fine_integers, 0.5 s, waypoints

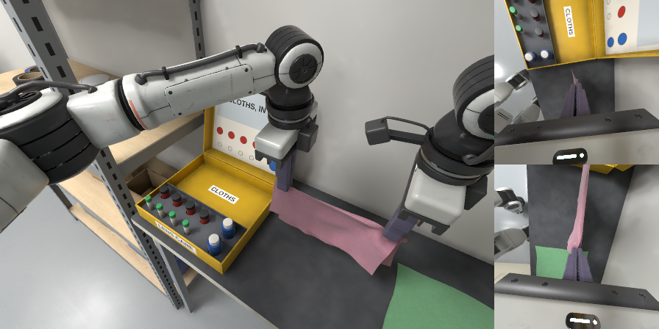R 398 -233 197, 11 -7 -99, 84 -52 13, 2. L 503 -55 196, 12 -7 -99, 85 -51 14, 2. Base. Head 3 41. Camera 154 4 550, 75 4 -66, 5 -100 0
39783,-23250,19705,26365,14758,935,198,50333,-5509,19622,26298,14782,1031,204,0,0,0,513,7200

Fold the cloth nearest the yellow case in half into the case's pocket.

39692,-23235,19604,26500,14813,871,204,50346,-5525,19560,26301,14789,1074,369,1,7,0,501,7201
